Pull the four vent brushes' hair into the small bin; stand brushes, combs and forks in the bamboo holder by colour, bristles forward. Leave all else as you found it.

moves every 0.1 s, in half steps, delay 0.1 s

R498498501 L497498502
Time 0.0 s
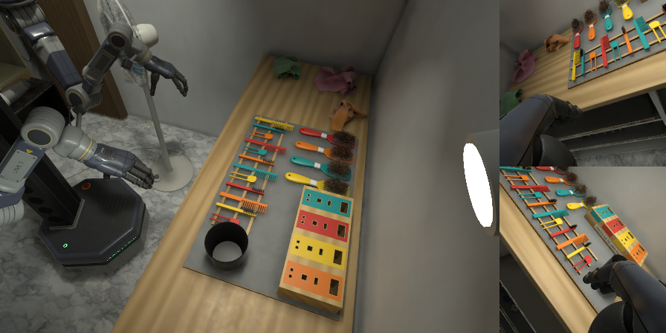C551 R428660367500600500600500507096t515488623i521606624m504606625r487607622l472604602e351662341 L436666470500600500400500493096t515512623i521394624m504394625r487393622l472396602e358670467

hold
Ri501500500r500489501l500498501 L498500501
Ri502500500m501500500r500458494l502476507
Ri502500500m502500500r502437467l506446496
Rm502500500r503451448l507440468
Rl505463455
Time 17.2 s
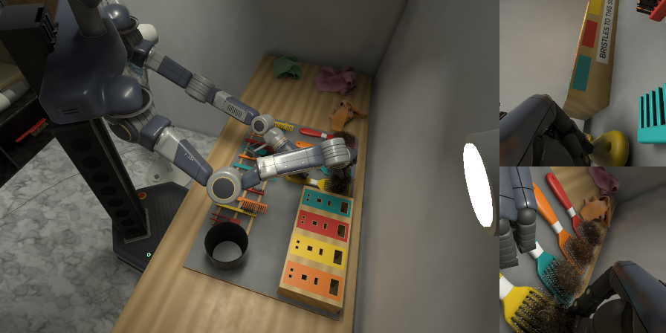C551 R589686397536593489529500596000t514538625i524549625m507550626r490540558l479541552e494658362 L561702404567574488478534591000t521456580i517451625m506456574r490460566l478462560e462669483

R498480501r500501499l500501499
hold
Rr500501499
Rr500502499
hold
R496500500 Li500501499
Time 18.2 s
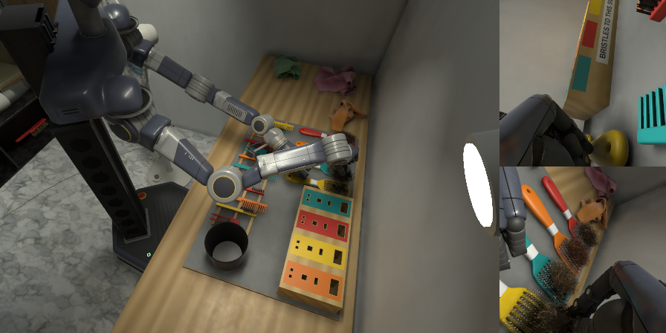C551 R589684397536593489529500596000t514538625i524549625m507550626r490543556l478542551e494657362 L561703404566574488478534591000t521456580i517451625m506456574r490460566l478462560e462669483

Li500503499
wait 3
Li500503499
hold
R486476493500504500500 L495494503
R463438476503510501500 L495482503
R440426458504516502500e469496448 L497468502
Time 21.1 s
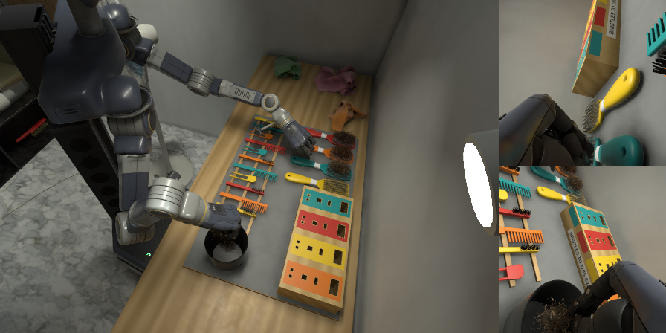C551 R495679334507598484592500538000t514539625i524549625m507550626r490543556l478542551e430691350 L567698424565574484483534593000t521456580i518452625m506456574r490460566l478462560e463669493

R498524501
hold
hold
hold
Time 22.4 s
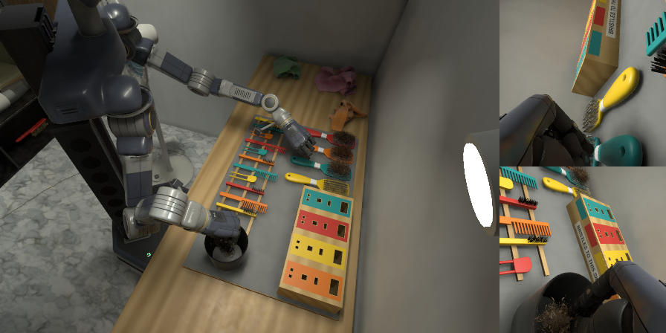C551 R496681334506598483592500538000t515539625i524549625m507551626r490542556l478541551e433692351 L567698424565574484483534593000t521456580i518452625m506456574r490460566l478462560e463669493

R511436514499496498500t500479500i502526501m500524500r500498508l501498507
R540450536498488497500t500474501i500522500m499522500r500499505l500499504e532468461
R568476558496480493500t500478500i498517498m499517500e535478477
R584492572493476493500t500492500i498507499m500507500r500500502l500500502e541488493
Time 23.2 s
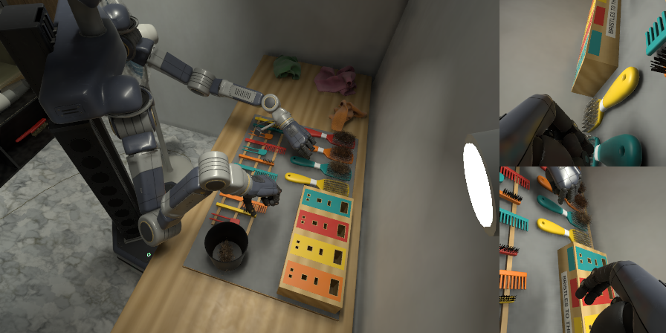C551 R525672358520596480578497563047t515516625i523577625m507578626r490540565l479539559e452683344 L567698424565574484483534592000t521456580i518452625m506456574r490460566l478462560e463669493

R588502574494474490500
R588504574494474490500
R588504574495474492500e559476510
R587504573493474493500e563476521
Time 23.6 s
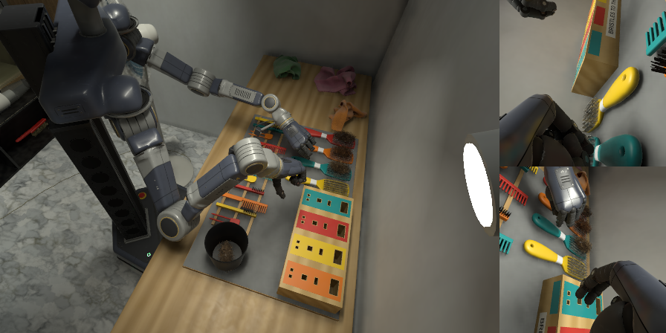C551 R546672374529594481563496577047t515516625i523577625m507578626r490540566l478539559e465678347 L567699424565574484483534592000t521456580i518452625m506456574r490460566l478462560e463669493

R587504573492474491500
R588504574494474490500
R588504574494474490500
R587502573494474490500
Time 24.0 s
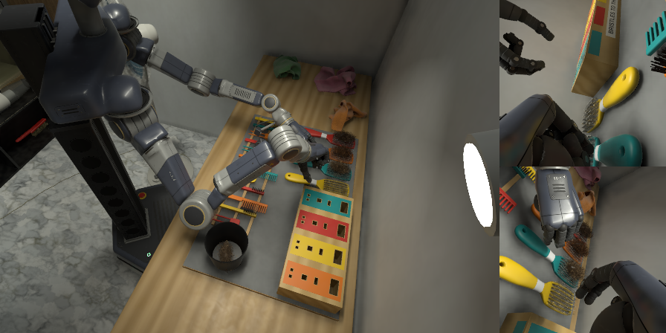C551 R566674391538591482547498588047t515516625i523577625m507578626r490540566l478539559e480672354 L567699425565574484483534592000t521456580i518452625m506456574r490460566l478462560e463669493

R586504571494474490500
R576514568495478492500
R566526562496484493500
R552536555
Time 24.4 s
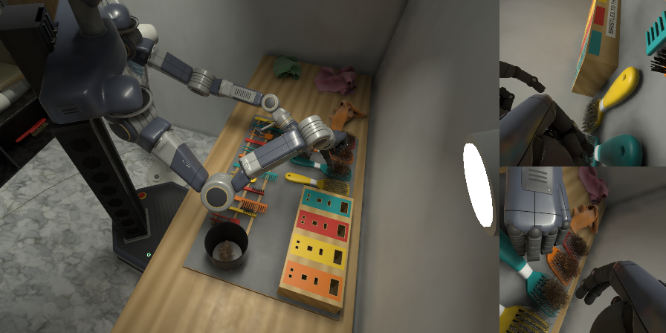C551 R584677406545588485532500595047t515516625i523577625m507578626r490540566l478539559e491665364 L567699425565574484483534592000t521456580i518452625m506456574r490460566l478462560e463669493

R540544548501498497500
R535546544e517494534
R530544540
R517526523
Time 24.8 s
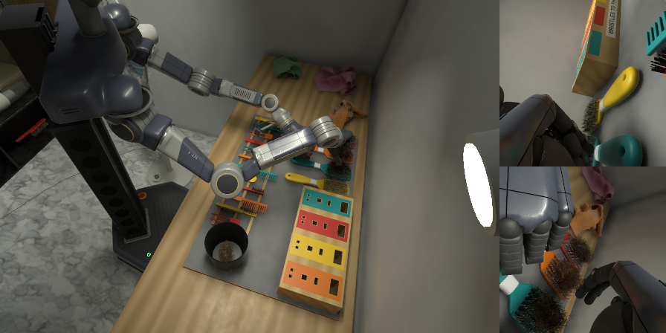C551 R593687416546588486531499595047t515516625i523577625m507578626r490540566l478539559e495663372 L567698424565574484483534593000t521456580i518452625m506456574r490460566l478462560e463669493

R503508508
hold
L496496500
hold
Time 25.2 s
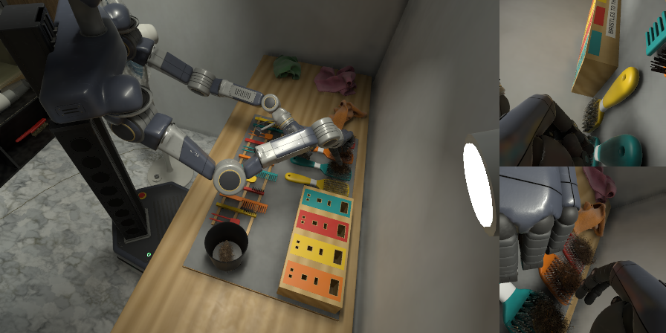C551 R593688417546588486531499595047t515516625i523577625m507578626r490540566l478539559e496663373 L567698424565574484483534592000t521456580i518452625m506456574r490460566l478462560e463669493

hold
R499510498t500505500i500496501m500494500 L498504501
R502524496 L498510501
R503528498t500505500i500495500m500494500 L500512500
R503526498497502499500t500505500i500493500m500494500 L500512500500498500500
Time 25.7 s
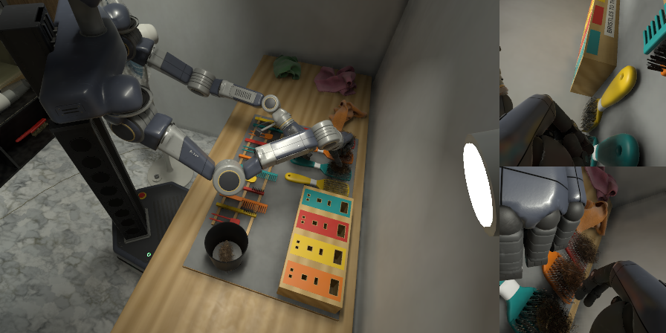C551 R594692417546588486531499595038t515520625i523574626m507573626r490540566l478539559e495665373 L567700424565574484484534593000t521456580i518452625m506456574r490460566l478462560e463669492

R502528496t500505500i500493500m500494500 L498510501
R501526497t500505500i500494500m500494500 L498510501
R500514500t500505500i500493500m500494500 L498506501
Rt500505500i500493500m500494500 L496504500502500499500
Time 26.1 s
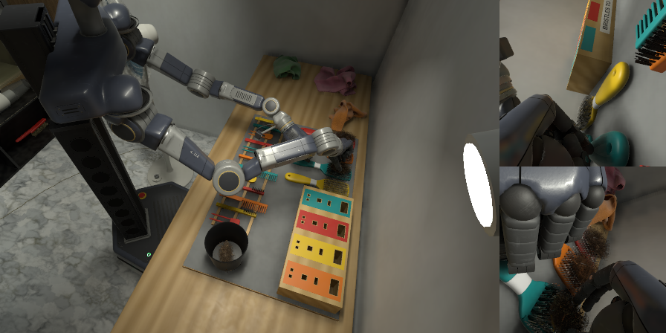C551 R595698416546588484532500595025t515526625i523566626m506565626r490540566l478539559e495666374 L568702424565574485483534592000t521456580i518452625m506456574r490460566l478462560e463669491

R498498501t500506500i500493500m500494500 Li499500500
Rt500506499i500493499m500494499
Rt500506499i500493499m500494499
Rt500506500i500493500m500494500
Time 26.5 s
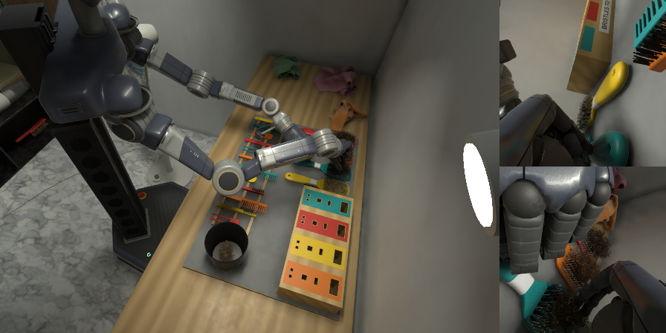C551 R595698416546588485532500595011t515532624i524558626m507558625r490540566l478539559e495666374 L568702424566574485483534593000t521456580i517452625m506456574r490460566l478462560e463669491

Rm500495500
Rt500505500i500493499m500495500
Rt500507499i500492498m500494499
Rt501508499m500494499
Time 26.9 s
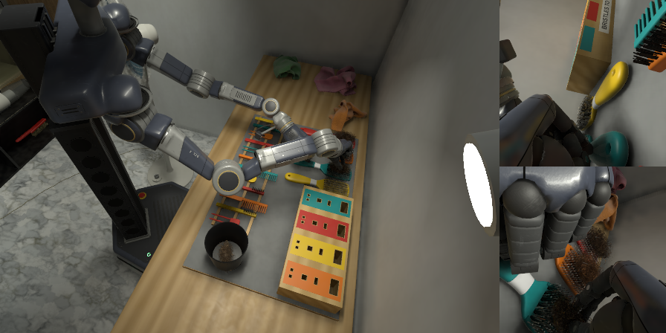C551 R595698416546588485532500595002t514535625i525552626m507553626r490540566l478539559e495666374 L568702424566574485483534593000t521456580i517452625m506456574r490460566l478462560e463669491

Rt501504499i499497499m499498499
Rt502518494i496491497m498491496r500500499l501500499
Rt504532487i494486494m498485492r500500497l501500497
Rt506539480i493482491m498481489
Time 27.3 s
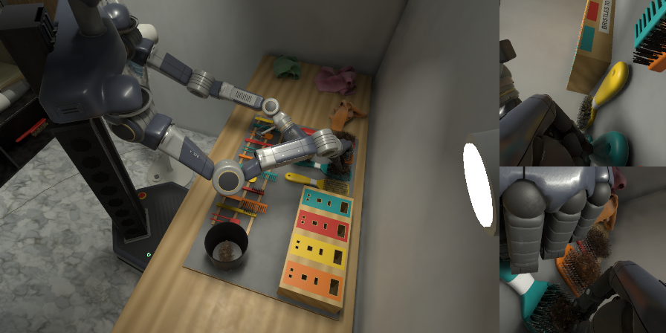C551 R595698416546588485532500595000t514537625i524548625m506550626r490540566l479539559e495666374 L568702424566574485483534593000t521456580i517452625m506456574r490460566l478462560e463669491

Rr500500497l501500497
Rr500500497l501500498
R498496501l500500498
R498492501t505537481r500500497l500500498
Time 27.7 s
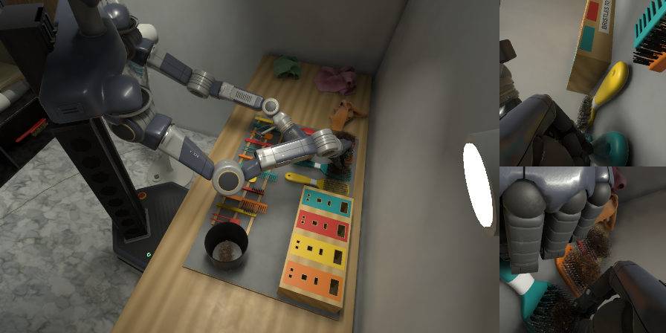C551 R595698416546588485532500595000t515538625i524548625m506550626r491540561l480539555e495666374 L568702424566574485483534593000t521456580i517452625m506456574r490460566l478462560e463669491

R498482501l500500498
R498472501r499500497l500501498
R497466502l500501498
R497464502r500501498
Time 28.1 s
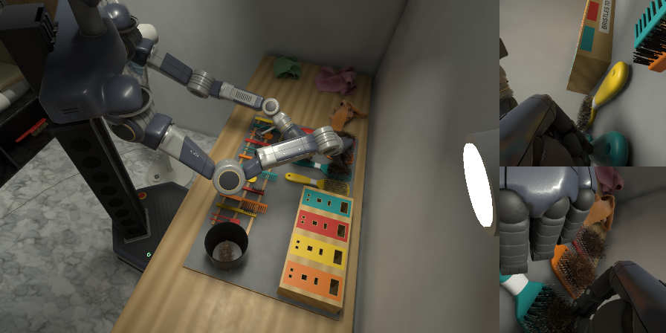C551 R595694416546588485532500595000t515538625i524548625m506550626r490540558l479540553e496664374 L568703424566574485483534593000t521456580i517451625m506456574r490460566l478462560e463669491

R497464499l500501499
R497466499r500501499
R497468502r499501499l500501499
R497470502
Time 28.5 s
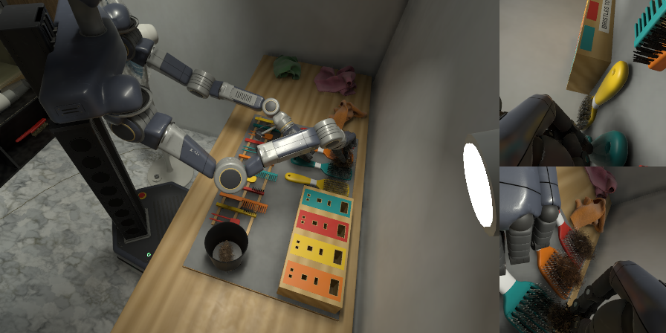C551 R595686416546588485532500595000t515538625i524548625m506550626r490541557l478541551e497661373 L568703424566574485483534593000t521456580i517451625m506456574r490460566l478462560e463669491

R498482501r500502499 Li500502499
R498494501
hold
Li500501500
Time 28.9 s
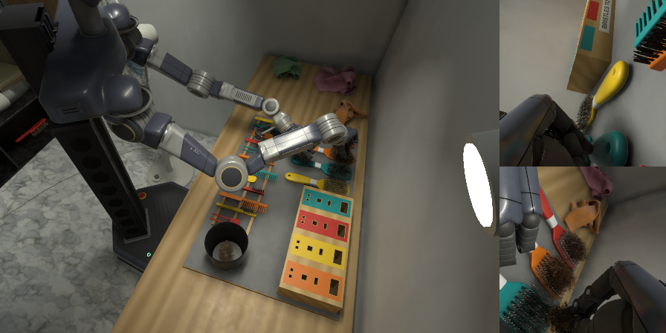C551 R595683416546588485532500595000t515538625i524548625m506550626r490543556l478541551e497660374 L568702424566574485483534592000t521456580i517451625m506456574r490460566l478462560e463669491

R494492499500502500500 L495500503i500499500
R475458483501506502500 L495490503i500501500
R450426463504512502500e489494457 L496474500i500502499
R430430445505518504500e475504442 L496464500
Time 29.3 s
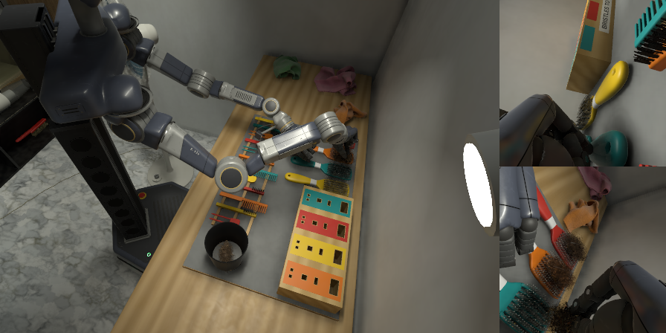C551 R592677413544588484535500594000t515538625i524548625m506550626r490543556l478541551e496660368 L568701424565574485483534593000t521456580i517453624m506456574r490460566l478462560e463669492

R416456435504520507500e463520443 L496462505i500499500
R411480431505522508500e452532447 L501468516i500499500
R410494429507522507500e445538452 L504474526500498500500i500501500
R409498428507522507500 L507484533498496501500
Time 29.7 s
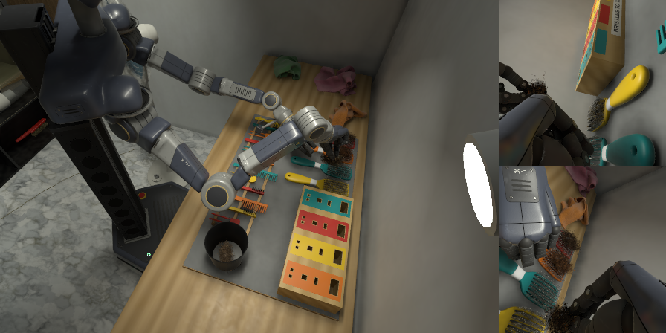C551 R574669398538590481549497587000t515538625i524548625m506550626r490543556l478541551e485667356 L568694426565574485483534593000t521456580i517453624m506456574r490460566l478462560e464667495

R408498426505524508500 L508494538i500501500
R408496426505524508500 L507498541500498500500i500499500
R408496426505522508500 L508498542500496500500
R408498426505522508500 L508498542
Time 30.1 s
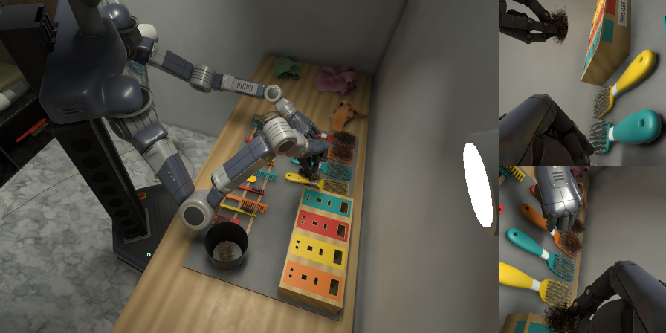C551 R554669382530593480564496577000t515538625i524548625m506550626r490543556l478541551e472675349 L571693435565575487480534592000t521456580i518454624m506456574r490460566l478462560e464667498

R408498426505522508500e440522477 L507500541500498500500
R408498426505522508500e440520477 L508506538500496500500
R408498426505522508500e442518483 L506512532i500498501
R409498425507522507500e432508475 L503520519
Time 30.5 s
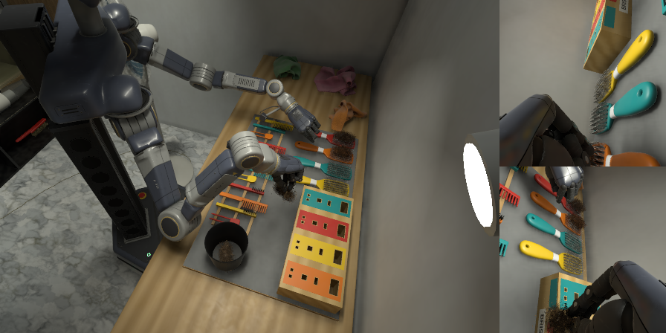C551 R533668365522595479576496565000t515538625i524548625m506550626r490543556l478541551e458680344 L573694443566575488478534591000t521456580i518454624m506456574r490460566l478462560e464668500

R409496425507522507500e428502472 L500522507
R408496426505522508500e437506483 L497516502
R409498428505522508500e445508492
R409500428505522508500e446508497
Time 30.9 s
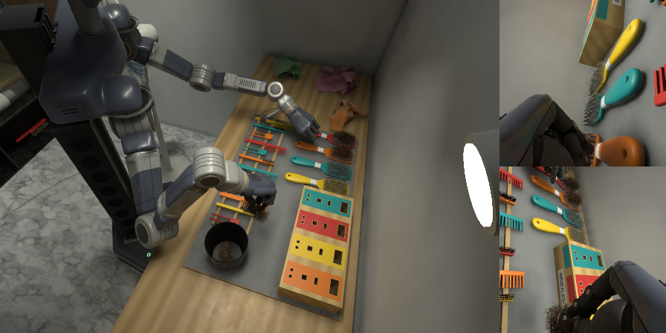C551 R513668348514597481586498551000t515538625i524548625m506550626r490543556l478541551e443682341 L574698445566575488478534591000t521456580i518452625m506456574r490460566l478462560e463668499

R415504431507520507500e457512506
R436528448506516506500e467526526
R458556468502510503500e469540541
R479568485499504503500e480546553
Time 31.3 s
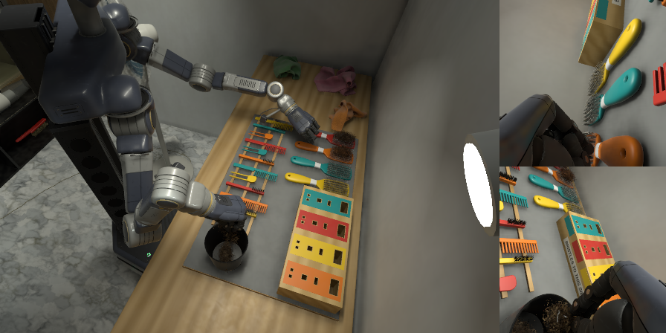C551 R497673335508598484592499539000t515538625i524548625m506550626r490543556l478541551e434688346 L573698445566575488478534591000t521456580i518452625m506456574r490460566l478462560e463668499

R493564497e497544559
R497538502e504526540
R497512502
hold
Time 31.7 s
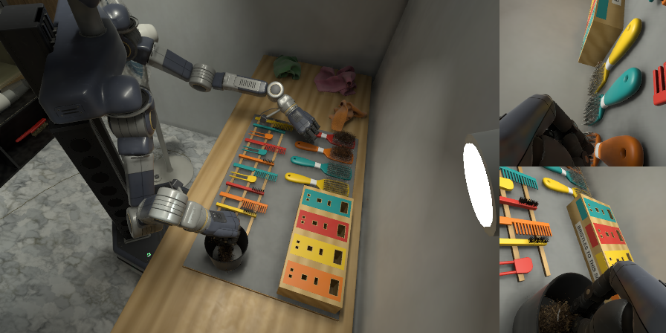C551 R495684334506598484592500538000t515538625i525548625m506550626r490543556l478541551e433694354 L574698445566575488478534591000t521456580i518452625m506456574r490460566l478462560e463668499

hold
R498484501i493484492m498483489
R501466502t503524489i497493497m499493494r500499502l500499501
R504446507t501499498i501512501m500513499r500499504l501499503
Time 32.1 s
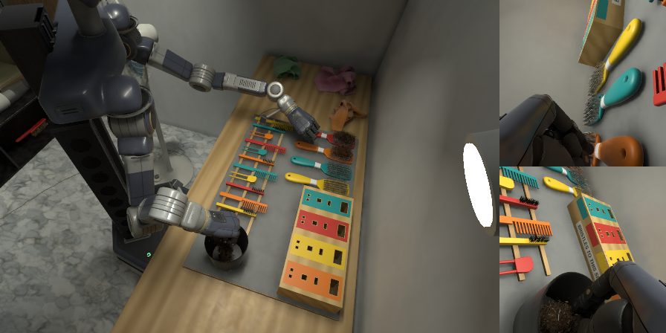C551 R496682334506598483592500538000t515538625i525548625m506550626r490543556l478541551e434692352 L574698445566575488478534591000t521456580i518452625m506456574r490460566l478462560e463668499

R514436517499496498500t500479500i499526501m500524500r500497507l501498507e520460449
R541452545497488495500t500474500i498526499m500521499r500498507l500499505e527468464
R567476568493482493500t500478500i498520498m500517499r500499505e540486489
R580494581492478491500t500492500i499508499m500507500l500500502e547496503
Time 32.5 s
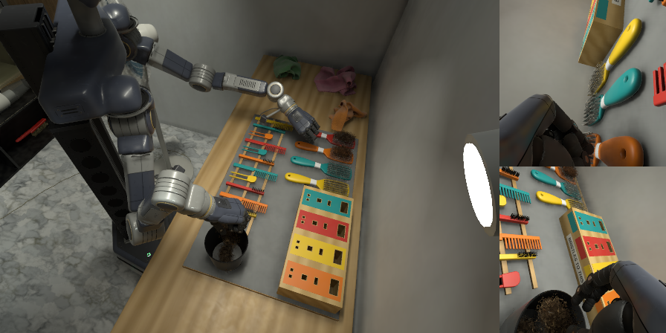C551 R503671340510598482590499544039t515519624i524574626m506573625r490540564l478539557e441686344 L573698445566575488478534591000t521456580i518452625m506456574r490460566l478462560e463668499

R583500585494478490500t500499500i500501500r500500502e547498510
R583502585494478490500e548496512
R583502585491476489500t500502500l501500501e550494511
R582504583491476489500t500501500e552492512
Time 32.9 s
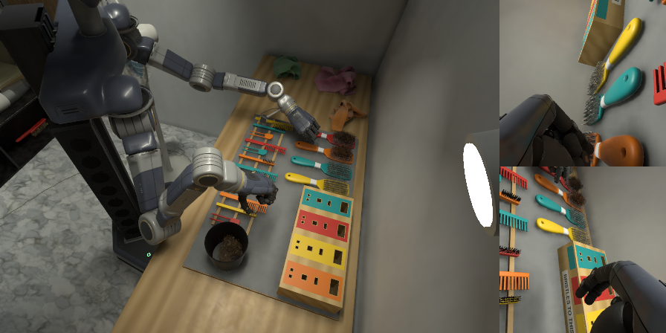C551 R522671359519596479581497559047t515515624i524578625m506578625r490540566l478539558e452684346 L574698445566575488478534591000t521456580i518452625m506456574r490460566l478462560e463668499

R583502585494478490500l500500501e555488512
R583502585494478490500
R583504582491478489500
R583504582491476489500
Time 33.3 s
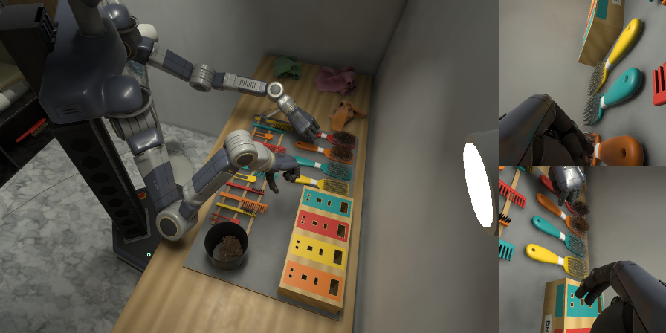C551 R541672378529593477569496572047t515516624i524577625m506578625r490540566l478539559e465681349 L574698445566575488478534591000t521456580i518452625m506456574r490460566l478462560e463668499

R584502584492476488500
R584502584492478488500
R583502582494478490500e559468529
R583504582494476490500e558464532
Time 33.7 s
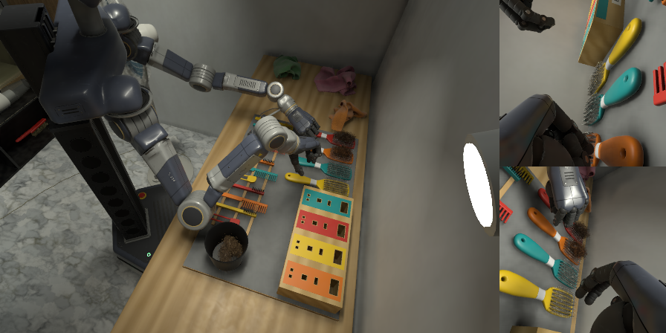C551 R561673397540589478555496583047t515516624i524577625m506578625r490540566l478539560e479674356 L574698445566575488478534591000t521456580i518452625m506456574r490460566l478462560e463668499

R583504582492476488500
R583502582492478488500
R582504580491478489500
R576514575494480490500
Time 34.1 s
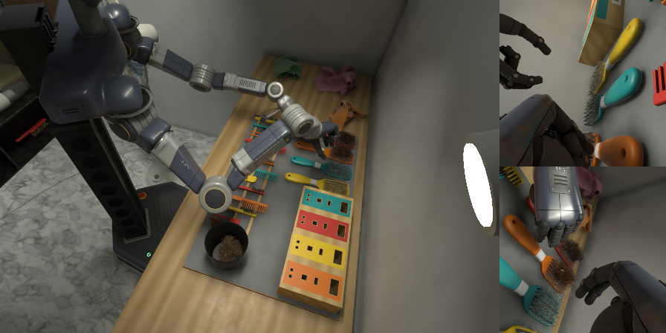C551 R580674415549585480539498592047t515516624i524577625m506578625r490540566l478539560e492665366 L574698445566575488478534591000t521456580i518452625m506456574r490460566l478462560e463668499

R567524568496486493500
R554534558497492495500 L496498500
R542542551
R536548546
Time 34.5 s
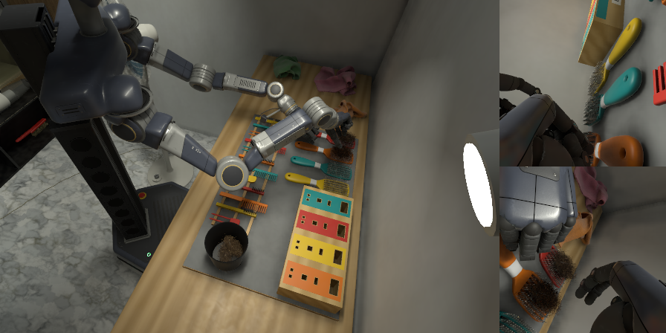C551 R595680430554582482531500595047t515516624i524577625m506578625r490540566l478539560e499661379 L574699445566575488478534591000t521456580i518452625m506456574r490460566l478462560e463668499

R530546540
R517528523
R503508505
hold
